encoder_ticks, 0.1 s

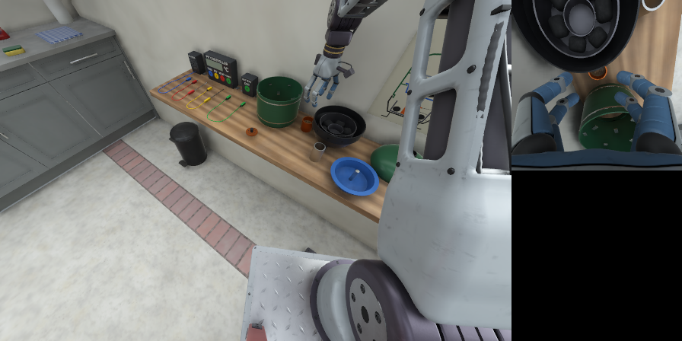R joints -4 40 82 0 59 -132, 889 41 163, -1 0 -100, -71 70 0, 64, tips 19 -43 147, 18 37 146, -18 37 146, -18 -37 146. Torso joints 479. Camera 248 199 559, 56 7 -82, 13 -99 0
2006,2504,2976,2049,2715,548,64,19,-43,147,18,37,146,-18,37,146,-18,-37,146,479

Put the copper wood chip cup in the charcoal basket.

1996,2523,2966,2049,2706,457,66,19,-41,146,18,41,147,-18,40,147,-18,-40,147,479
